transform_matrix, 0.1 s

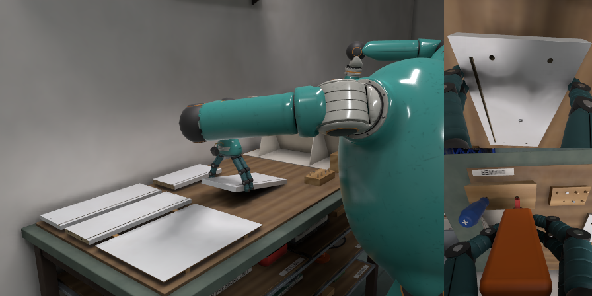R 405 -399 229, 11 2 -99, -13 99 0, 35, tips 0 -27 145, 12 26 146, -12 26 146. L 504 128 68, 0 1 -100, 99 11 0, 126, tips 0 78 144, 12 -78 145, -12 -77 145. Base. Camera -387 979 480, 71 -66 -24, -68 -73 -3
right matrix: -0.986 -0.130 0.108 0.405 -0.129 0.992 0.017 -0.399 -0.109 0.003 -0.994 0.229; gripper: 0.035; thumb: 0.000 -0.027 0.145; index: 0.012 0.026 0.146; middle: -0.012 0.026 0.146
left matrix: -0.114 0.993 -0.004 0.504 0.993 0.114 0.007 0.128 0.008 -0.003 -1.000 0.068; gripper: 0.126; thumb: 0.000 0.078 0.144; index: 0.012 -0.078 0.145; middle: -0.012 -0.077 0.145
base: 0.000 0.000 0.000

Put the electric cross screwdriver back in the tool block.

right matrix: -0.986 -0.129 0.104 0.406 -0.129 0.992 0.011 -0.400 -0.104 -0.003 -0.995 0.215; gripper: 0.020; thumb: 0.000 0.006 0.132; index: 0.012 -0.002 0.136; middle: -0.012 -0.002 0.135
left matrix: -0.115 0.993 -0.005 0.504 0.993 0.115 0.006 0.128 0.007 -0.004 -1.000 0.068; gripper: 0.123; thumb: 0.000 0.063 0.148; index: 0.012 -0.067 0.149; middle: -0.012 -0.066 0.149
